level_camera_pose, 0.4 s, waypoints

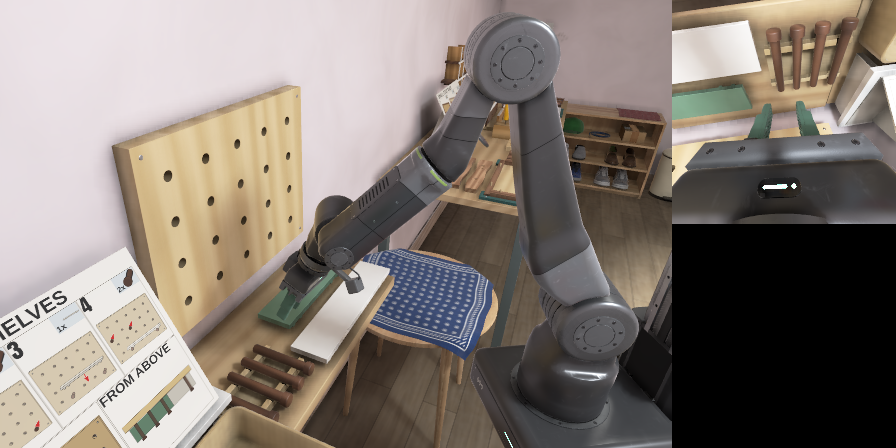R -82 577 731, -41 91 10, -43 -9 -90, 34. Base. Camera 743, 1 47 88, 100 -2 0
R479644433459591510457491410034 B500500500

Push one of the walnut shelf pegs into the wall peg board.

R478671433
